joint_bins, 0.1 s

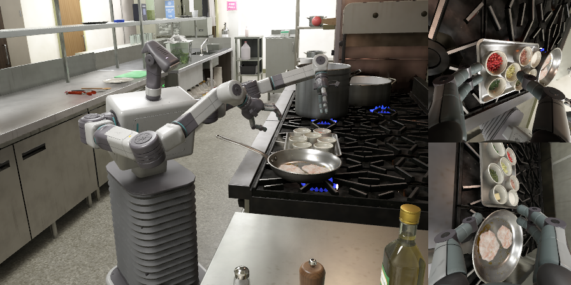R joints 101 -10 -71 100 69 -63 52, 419 369 1089, 6 78 -63, 50 52 69, 59, tips 0 -39 145, 12 37 147, -12 38 146. L joints 96 115 -66 59 -61 102 -90, 308 790 1064, 46 -30 -83, 60 -59 54, 59, tips 0 39 145, 12 -37 146, -12 -38 147. Torso joints 150. Camera 1647 -645 1521, -81 49 -31, 53 85 -3

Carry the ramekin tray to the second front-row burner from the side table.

128 133 131 133 130 126 127 121 128 128 128 128 128 128 128 128 128 130 133 127 135 130 128 131 120 128 128 128 128 128 128 128 128 128 128
